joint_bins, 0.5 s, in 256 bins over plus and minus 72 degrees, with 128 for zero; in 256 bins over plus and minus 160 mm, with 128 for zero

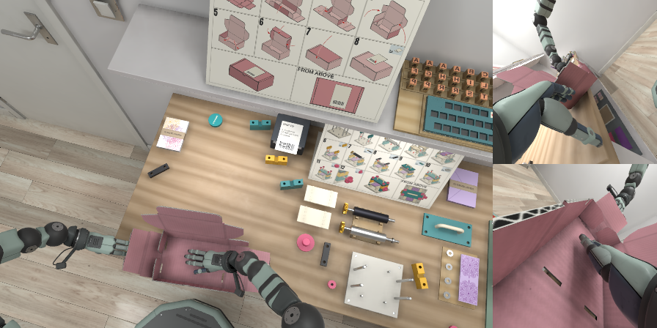R joints 96 24 37 96 -1 -21 -113, 413 -39 760, -1 12 -99, -17 98 12, 25, tips 47 87 63, 22 121 81, 3 129 85, -15 122 82. L joints 134 72 1 116 0 -33 -127, 346 242 832, 8 -34 -94, -19 92 -35, 81, tips 14 11 103, 18 -88 105, 3 -85 105, -10 -90 102. Torso joints 709. Base. Camera 363 -197 1980, 33 14 -94, 35 -94 -1

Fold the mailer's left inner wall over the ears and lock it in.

128 128 128 128 128 128 128 32 128 128 128 128 128 128 128 128 128 128 128 128 128 132 131 129 124 122 130 202 128 116 128 128 136 129 128 139 128 128 136 128 128 128 128 128
